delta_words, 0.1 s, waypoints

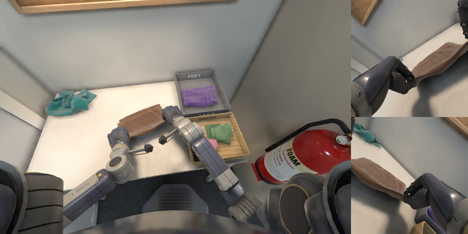R -46 616 374, -20 92 34, -46 -39 80, 0, tips 16 35 124, 23 49 125, 3 49 125, -13 47 122, -28 49 109. L -229 614 275, -15 92 36, 35 39 -85, 1, tips 15 -31 124, 20 -48 125, 4 -46 125, -13 -47 122, -28 -49 110. Base. Head 0 58. Camera 1508, 0 85 53, 100 0 0

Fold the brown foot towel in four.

R right 16 down 33 near 30 tipaway 1 tipleft 1t501518494i497489495m501495498r500500500l500501500 L right 16 down 33 near 30 tipaway 1 close 1t501485495i499510495m501504498r500499500 B500500500 E501499
